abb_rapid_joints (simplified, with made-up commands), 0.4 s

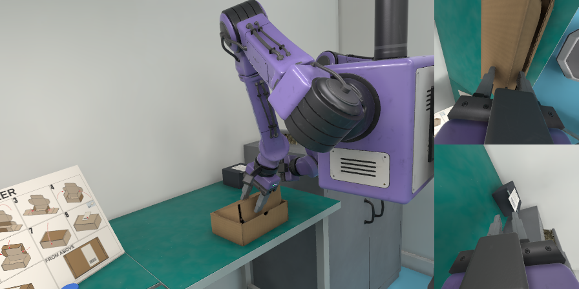R joints 110 16 8 110 -159 -87 118, 580 -274 99, 95 -7 -29, 25 -29 92, 25. L joints 133 -12 35 120 -102 -36 53, 432 22 108, 46 -3 -89, -88 4 -46, 49. Torso joints 764. Base. Camera -206 752 504, 71 -67 -21, -70 -71 -9
T_ROB_R: MoveAbsJ [109.8,16.4,7.6,110.4,-159.3,-86.5,117.8], v10, fine, tool0;
T_ROB_R: g_MoveTo 24.7;
T_ROB_L: MoveAbsJ [133.4,-12.1,34.8,119.8,-102.3,-36.1,53.4], v10, fine, tool0;
T_ROB_L: g_MoveTo 49.3;
Set_torso [763.6];
Set_base [0.0,0.0,0.0];

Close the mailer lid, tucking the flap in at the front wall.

T_ROB_R: MoveAbsJ [105.1,6.4,-0.8,94.8,-159.5,-76.4,111.2], v200, fine, tool0;
T_ROB_L: MoveAbsJ [129.8,-5.4,37.1,117.7,-84.4,-36.4,31.4], v80, fine, tool0;
T_ROB_L: g_MoveTo 59.9;
Set_torso [764.5];
